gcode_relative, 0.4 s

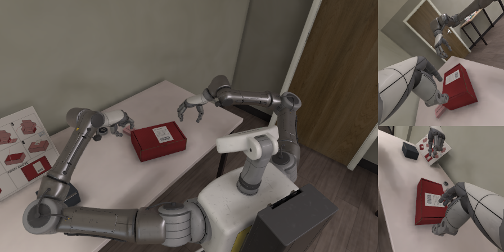R 574 -120 976, 4 6 -100, 57 82 7, 65, tips 12 11 134, 25 91 136, 7 91 135, -12 92 132. L 597 199 999, 18 -36 -91, -10 92 -38, 24, tips 14 -23 134, 16 -78 135, 7 -47 80, -11 -44 71. Base. Camera -258 470 1748, 64 -45 -62, -52 -85 9

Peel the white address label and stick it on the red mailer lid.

M2
